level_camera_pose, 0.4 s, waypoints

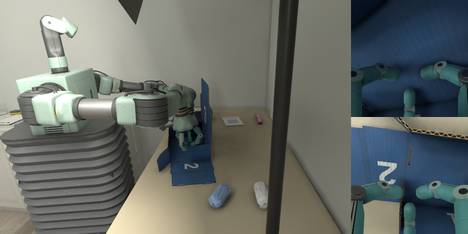R 20 428 848, 12 99 -1, 38 -3 92, 23, tips 0 -20 132, 17 10 132, -17 10 132. L 37 486 996, 1 98 -20, -3 20 98, 35, tips 0 27 132, 20 -12 133, -23 -13 133. Base. Camera 1273, -3 32 95, 100 9 0
R505607462512599499538497592023t500500500i500500500m500500500 L509621499501598480497520598035t500500500i500500500m500500500 B500500500

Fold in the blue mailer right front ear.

R505607462512599499538497592024 L509627499500598479497521598032t500496501i501500500m502501500
